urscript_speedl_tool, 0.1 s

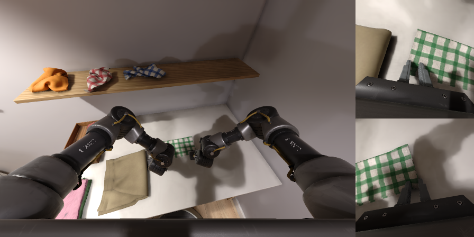R 115 729 363, -6 81 59, 99 0 10, 20. L -126 730 327, -16 81 57, 96 0 28, 20. Base. Head 0 48. Camera 1528, 0 74 67, 100 0 0

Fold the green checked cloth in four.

speedl(in_tool([0.034, 0.004, -0.048, 0.00, 0.00, 0.00]), a=5) # right
rq_move(209) # right
speedl(in_tool([0.024, -0.012, -0.047, 0.00, 0.00, 0.00]), a=5) # left
rq_move(208) # left
set_base([0.000, 0.000, 0.00])
set_head([0.00, 0.00])
